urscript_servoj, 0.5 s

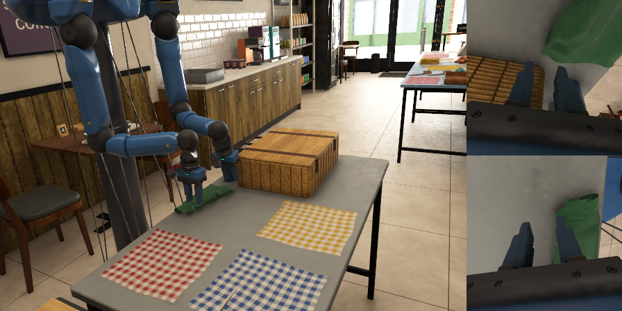R joints -19 -6 101 0 -95 -70, 382 -110 869, -1 0 -100, -100 1 1, 33. L joints -27 2 91 -16 -100 115, 409 116 869, 1 29 -96, -100 0 -1, 30. Torso joints 802. Base. Camera 1115 -1030 1451, -49 80 -34, 87 49 -7
servoj([-0.3372, -0.0979, 1.7566, -0.0006, -1.6662, -1.2264]) # right
rq_move(165) # right
servoj([-0.4685, 0.0296, 1.5882, -0.2727, -1.7441, 2.0105]) # left
rq_move(173) # left
set_torso([0.802])
set_base([0.000, 0.000, 0.0000])

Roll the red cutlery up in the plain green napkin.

servoj([-0.3674, -0.1264, 1.7281, 0.0016, -1.6078, -1.1960]) # right
servoj([-0.4553, 0.0272, 1.5285, -0.2705, -1.6794, 2.0150]) # left
set_base([0.000, 0.000, -0.0002])
